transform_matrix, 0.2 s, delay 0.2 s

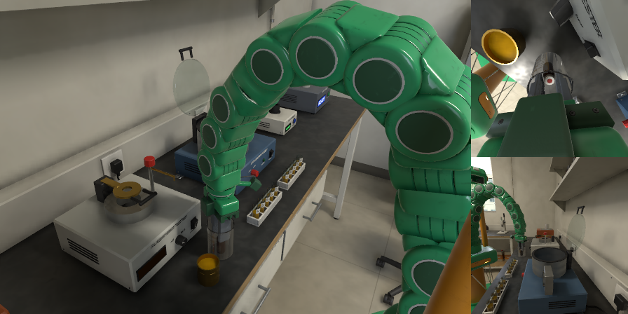R 434 292 67, 1 0 -100, 97 26 1, 25. Camera -209 438 653, 84 -24 -49, -26 -97 2
matrix: -0.261 0.965 0.011 0.434 0.965 0.261 0.004 0.292 0.001 0.012 -1.000 0.067; gripper: 0.025

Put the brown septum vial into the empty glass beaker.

matrix: -0.262 0.965 0.010 0.434 0.965 0.262 0.003 0.292 0.000 0.010 -1.000 0.071
